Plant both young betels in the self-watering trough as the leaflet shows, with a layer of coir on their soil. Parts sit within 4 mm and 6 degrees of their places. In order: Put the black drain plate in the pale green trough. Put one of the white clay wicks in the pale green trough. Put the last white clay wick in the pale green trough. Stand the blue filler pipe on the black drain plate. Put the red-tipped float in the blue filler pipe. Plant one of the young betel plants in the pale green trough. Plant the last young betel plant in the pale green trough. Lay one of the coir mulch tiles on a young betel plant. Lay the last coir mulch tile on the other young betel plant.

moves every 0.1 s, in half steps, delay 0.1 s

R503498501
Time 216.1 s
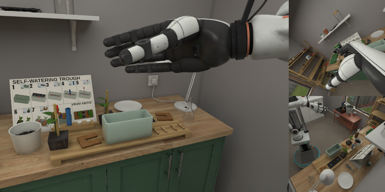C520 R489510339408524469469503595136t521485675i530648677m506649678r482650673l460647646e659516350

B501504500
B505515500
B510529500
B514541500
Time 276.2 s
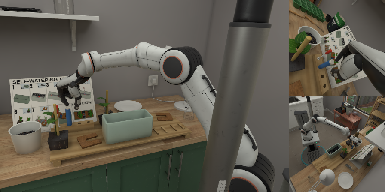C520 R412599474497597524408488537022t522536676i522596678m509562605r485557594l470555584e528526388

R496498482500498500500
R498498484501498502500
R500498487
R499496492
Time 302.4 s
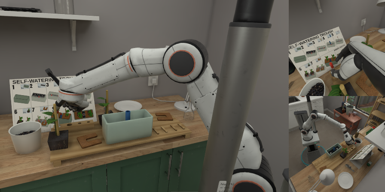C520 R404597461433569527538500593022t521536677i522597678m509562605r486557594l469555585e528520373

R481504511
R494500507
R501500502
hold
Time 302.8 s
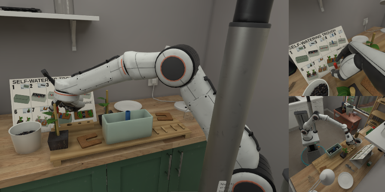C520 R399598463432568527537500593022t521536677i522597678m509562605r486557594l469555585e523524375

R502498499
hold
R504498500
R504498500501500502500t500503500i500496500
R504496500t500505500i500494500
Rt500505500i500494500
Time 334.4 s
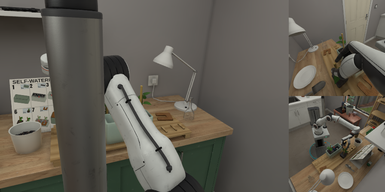C520 R454585486525570566593501463014t522542676i522592678m509562605r486557594l470555585e476533377

Rt499503500i500495500
Rt500503500i500495500
Rt500503500i500495500
Rt500504500i500495500
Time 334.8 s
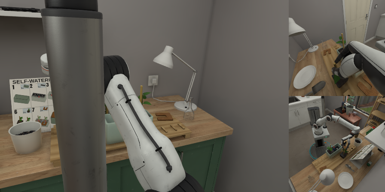C520 R454585486525570566593501463008t521545676i522587678m509562605r486557594l470555585e476533377

Ri501495500
Rt500504500i501495500
Rt500504500i501494500
Rt500504500i500500499
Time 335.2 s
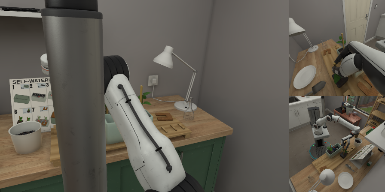C520 R454585486525570566593501463000t521550676i523580679m509562605r486557594l470555585e476533377

Rt500502499i500496498r500500499l500500499
Rt501506498i501492497m500500497r500500497l500500497
Rt501510497i502486496m500499495r500500496l501501496
Rt501511497r500500496l501501496
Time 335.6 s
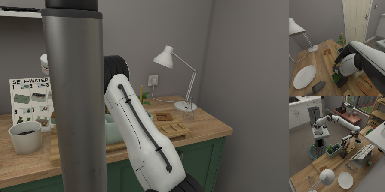C520 R454585486525570566593501463000t521551676i523580678m509562605r486557594l470556584e476533377

Rt501512496m500500495r500500496l501501496
Ri502488496m500500495r500500496l501501497
R503496497r500500496l501501497
R503488497m500500496r499501496l500501497
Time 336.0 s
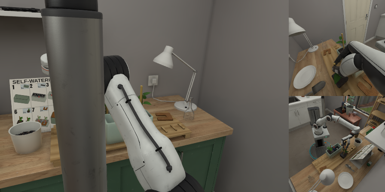C520 R454585486525570566593501463000t521551676i523578678m509562599r486557588l470557579e476533377

R501478497m500500496r499501496l500501497
R504470499502492499500m500500496r500501496l500501497
R506466498502484499500t502512497m500500496r500501497l500501497
R508458497500478500500
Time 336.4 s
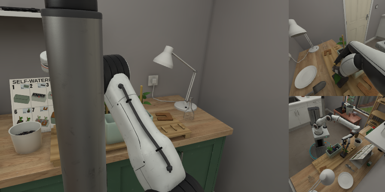C520 R454582486524570567594501466000t521551676i523578678m509562593r486558583l470558575e477532376

R508450497500474500500m500501497r499502498
R510446498500466500500
R512446498501458502500
R514448497501450502500
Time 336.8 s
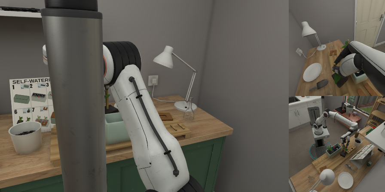C520 R454572486510570571599500486000t521551676i523578678m509563590r486560580l469559573e485521367

R515452494500446500500
R516456492500446500500
R517456489501444502500
R519460489501444502500
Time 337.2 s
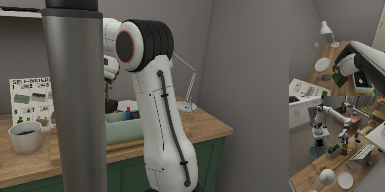C520 R455562486482570570597500525000t521551676i523578678m509563590r486560580l469559573e502509351

R519464487498446501500
R518468485498448501500
R518472485500452500500
R518476485501456502500
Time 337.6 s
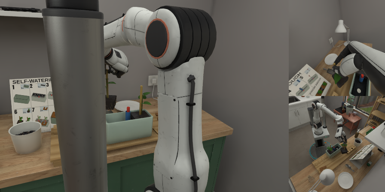C520 R457555483455570556579501562000t521551676i523578678m509563590r486560580l469559573e516505337

R518478485501462502500
R516480486503466501500
R513482489500468500500
R514484491500472500500
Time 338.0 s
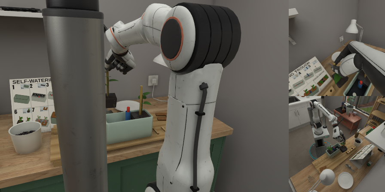C520 R459551479441569541557500582000t521551676i523578678m509563590r486560580l469559573e521504329

R512486491501472502500
R513488489501472502500
R511486490500472500500
R511486490500470500500
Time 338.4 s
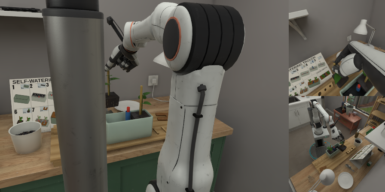C520 R460549477433569527538500593000t521551676i523578678m509563590r486560580l469559573e521504328

R510488488501466502500
R512490487501462502500
R512492487499458503500
R512492487499454503500
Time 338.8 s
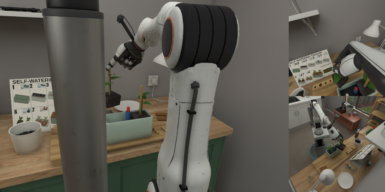C520 R462547474430570513517499599000t521551676i523578678m509563590r486560580l469559573e521504331

R512494485501450502500
R513496483499446503500
R513498483499446503500
R513502483498444501500t503512496i502489496m500501499r500502499
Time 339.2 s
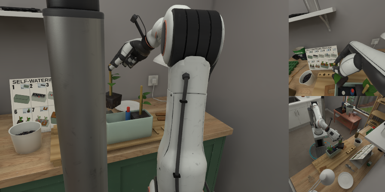C520 R464546468430570484477499597000t521551676i523578678m509563590r486560580l469559573e521506344

R513508483498444501500
R511512483497444503500
R511512483496446501500
R509514484496450501500
